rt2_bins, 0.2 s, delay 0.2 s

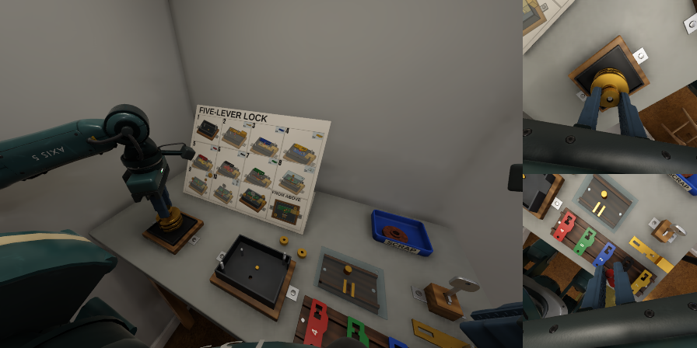R 253 -148 174, 14 14 -98, 74 -67 1, 12. L 294 378 88, 0 0 -100, -78 -63 1, 25. Base. Head 24 34. Camera 110 36 400, 75 34 -56, 41 -91 0

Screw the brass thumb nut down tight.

0 128 128 128 128 128 128 254 128 128 128 128 128 110 255 128 128 128 128 128
